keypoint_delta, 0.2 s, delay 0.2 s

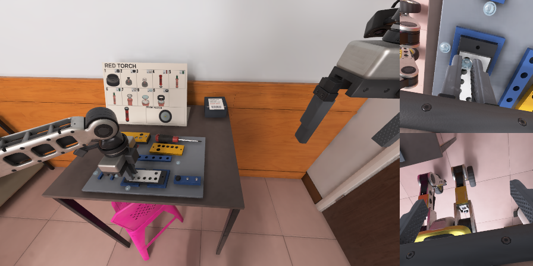R 221 147 163, 0 100 0, 100 0 -6, 110. L -225 408 265, 0 100 0, 6 0 100, 13. Base. Camera 460, 0 66 75, 100 0 0

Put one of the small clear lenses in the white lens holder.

R500500500 L501506501499500494500500505 B500500500
